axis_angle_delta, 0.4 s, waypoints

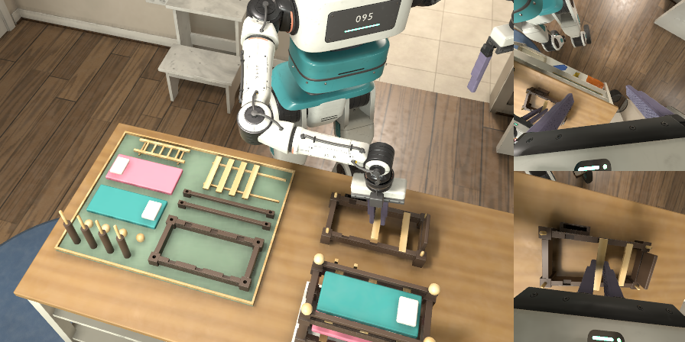R 531 -75 70, 6 16 -99, 56 81 17, 17. L 380 280 333, 0 0 -100, 0 100 0, 128. Base. Camera 1118 -606 1235, -57 19 -80, 31 95 0

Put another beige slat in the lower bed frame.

right position: 0.2 0.1 -0.7; rotation: 0.33 -0.94 -0.06 0.6; gripper: 0.8
left position: 0.0 0.0 0.0
base: 0.0 0.0 0.0
